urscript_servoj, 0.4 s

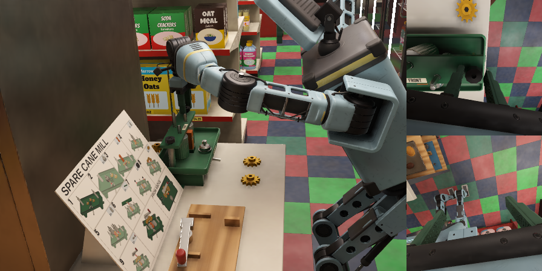R joints 42 130 26 120 -35 97 -140, 293 -318 299, 0 0 -100, 0 -100 0, 110. L joints 134 12 -86 63 -80 101 -141, 599 72 156, -1 -1 -100, -22 -97 2, 37. Torso joints 366. Base. Camera 247 1469 741, 19 -88 -44, -98 -18 -7
servoj([0.7405, 2.2760, 0.4564, 2.1020, -0.6155, 1.6993, -2.4504]) # right
rq_move(0) # right
servoj([2.3330, 0.2113, -1.5085, 1.0946, -1.3957, 1.7700, -2.4552]) # left
rq_move(170) # left
set_torso([0.366])
set_base([0.000, 0.000, 0.0000])

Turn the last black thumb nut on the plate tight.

servoj([0.7402, 2.2759, 0.4561, 2.1028, -0.6158, 1.6986, -2.4501]) # right
servoj([2.3515, 0.2153, -1.5454, 1.0996, -1.3668, 1.7486, -1.5795]) # left
set_base([0.000, 0.000, 0.0001])
